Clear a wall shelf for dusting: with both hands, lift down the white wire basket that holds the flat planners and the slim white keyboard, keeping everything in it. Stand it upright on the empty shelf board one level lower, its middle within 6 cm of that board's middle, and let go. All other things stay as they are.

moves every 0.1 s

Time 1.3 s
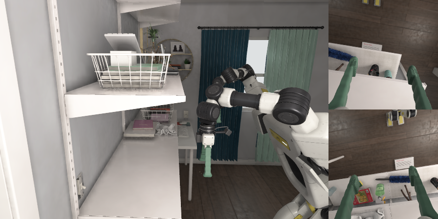C514 R592611609500600500496500400124e651534653 L546623465500600500496500400124e612545432

hold
R501499503498498501500 L499496500501502502500
R502499507496496503500e518502513 L498491499503506505500e512494487
R502498518492491508500e537507528 L496480497506513511500e521494469
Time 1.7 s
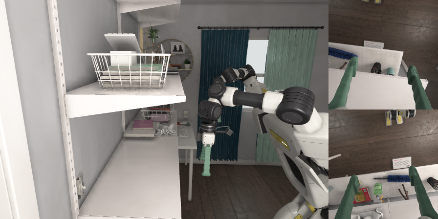C514 R592611611497600496501496400124e654535656 L545621465495600503489503401124e614544430

R503497529487485514500e555519546 L494467495510520518500e525506447
R502498534485481519500e561532554 L493459494511523523500e525518436
R498500533487481521500e557541550 L492458492509522525500e524525439
R494502531488482521460e549546543 L490459492508520526460e524527446
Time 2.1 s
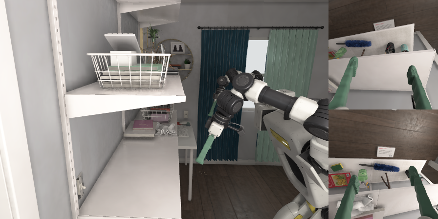C514 R592610625474592471531480407124e678547677 L542603462465591523455506411124e625549406

R491502527490483521460e538551538 L490463491506517524460e522527455
R490501521493486521460 L492465491504513522460e519524465
R491501519495487520460 L494466492502511521460e518523470
R492501517495488519460 L496468493502510520460e515523474
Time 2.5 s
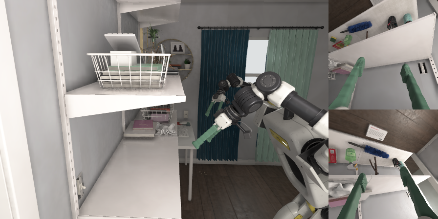C514 R588611634457577453557483420078e690572693 L539588458443574536438492422085e633560389

R493500511496491516460 L497476494501507516460e509520481
R494500505498494512460 L497483495500505511472e505515488
R495499503500496510474 L496486495500504509500e503512491
R495499502500496510500 L497486494500503509500e503512492
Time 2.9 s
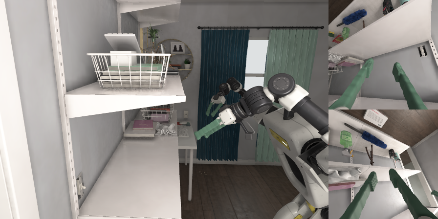C514 R585610637448566446567493426030e687595700 L538580455434563541435481426050e636567383

R495498502499495510500 L498485496500503510500e503512492
R496499502499494510500e471548501 L499485496499503509500e503512492
R496499503499495509500e483536499 L498485497499503509500e502511493
R496500503499495511500e490533497 L497485495500503510500e504513492
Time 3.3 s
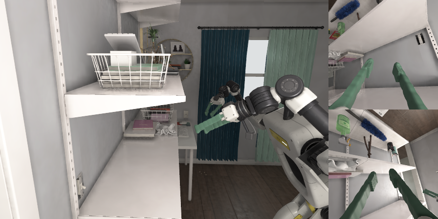C514 R583610638443556439574502432030e676616701 L537574454428554544435470430050e638572380

R494494497499492519500e491545494 L498475491498504515500e505516490
R491490492499490528500e497554490 L498465487497504520500e505520489
R490487488499489533500e502556487 L497462486496503523500e505522489
R490482481500490537500e503555483 L496460485495502523500e504520491
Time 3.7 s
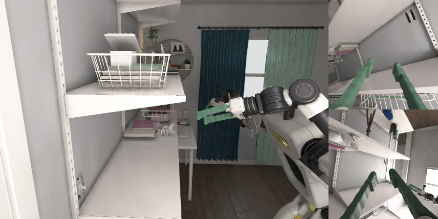C514 R580605633435528429576534444030e674638697 L536559448417533545444448435050e640580376

R490476474500491540500e494558477 L496459484494502522500
R491470465500492544500e483560470 L497459483493501522500
R492464457500494546500e473558464 L497461482492499521500e504510495
R494460453500497545500e465549462 L497464484492498518500e500508498
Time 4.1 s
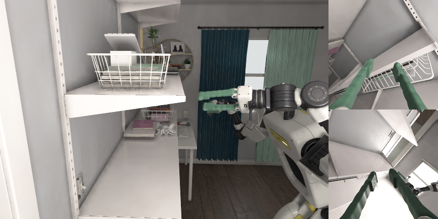C514 R576591618438486423544575451030e668661685 L535541441411512543463426443050e642585373

R494459452500499543500 L497469485493498515500
R495459452500501540500 L498472486493498513500
R496458453501503537500 L498474486493498512500
R495457454503504535500 L498476487493498511500
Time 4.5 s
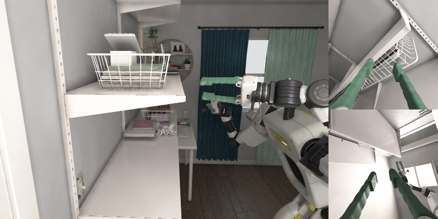C514 R574573598454455423494588453030e649673670 L534529435408499540479415452050e642585373

R493457455505506534500e443496466 L498478488493498510500
R490456458508508534500 L498478488494497509500
R489455460512511533500 L497479487494497508500
R487456464517516532500 L497480488493498508500
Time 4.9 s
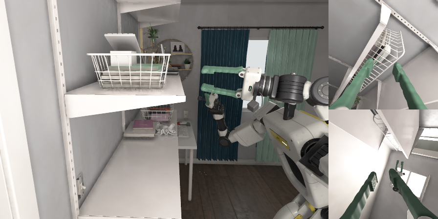C514 R570554580468447422445578469030e626666659 L533520430408492537492409460050e642584373

R485458468520520531500 L498482490493498507500
R483460473523523529500 L498483491494498506500e494498503
R481463477524527528500 L496485491495498505500
R479466482524530528500 L495487492495498504500
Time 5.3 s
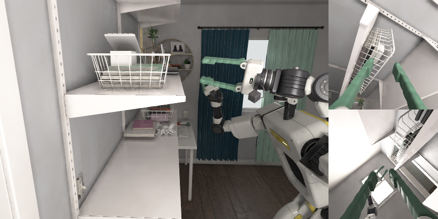C514 R562537569461458418414547517030e611640661 L531513425408487536501405469050e640583374

R478467485524533527500 L496487492496498504500
R477468489525535526500 L496488494496498504500
R477469491525535525500e488442494 L495490495496498504500
R475471494525535524500 L493491495496498503500
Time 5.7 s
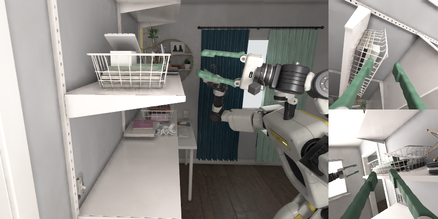C514 R552524564437465430426498567030e605616661 L530508423407485534507403475050e638581376

R473472495526536523500 L491492495495499503500
R472472497528536521500 L491491495495499503500
R472473498531535519500 L491492496496498503500
R471474500533533517500 L490493497496498503500
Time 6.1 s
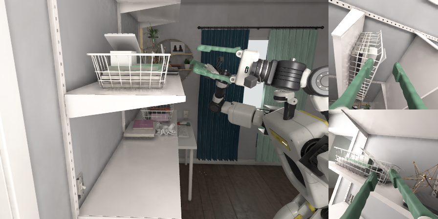C514 R540512562418467453475447581030e602594654 L525504421407483534511402482050e636579378

R469476501535531515500 L488494497495498503500
R467480502538529512500 L486494499494499503500
R466483503541528508500 L484495500493499503500
R468487503540524505500 L483497499493498503500
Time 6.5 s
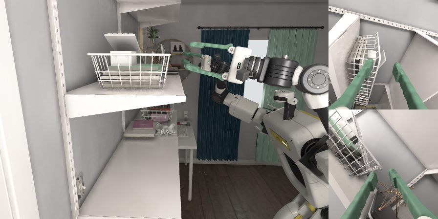C514 R526503562408473472514410540030e605573646 L519502420408483534516402492050e633576381

R472490502537519503500 L484498499494498503500
R478495503529513501500 L487499500495498503500
R486497503519509499500 L491499501497499502500
R492499503510505499500 L495500501498499501500
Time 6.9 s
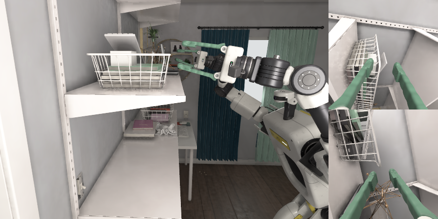C514 R518502562404481479519402501030e609560639 L514501420408482533519402499050e630575383

R498499501504502500500 L498500500
hold
L500500500
hold
R498500501 L497500500
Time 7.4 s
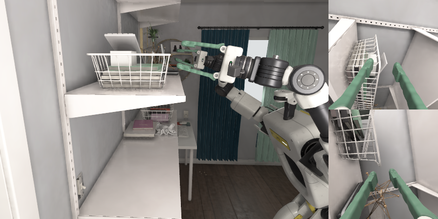C514 R518502562404481480519402499030e609559638 L514502420407482533519402500050e629575383

R496500500 L492500502
R492500499 L483500505
R486500498 L473501508500501500500e487492513
R476501498 L462501510
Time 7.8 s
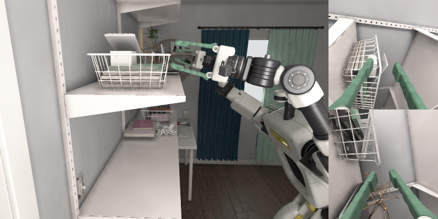C514 R515501562404481480519402500030e609559637 L507502422408482534519402500050e626573387

R468502496e498497490 L455500512
R465501496e499493487 L453501513
R465500497500501500500e500491484 L456501512501500500500
R468500497e501489483 L464500509
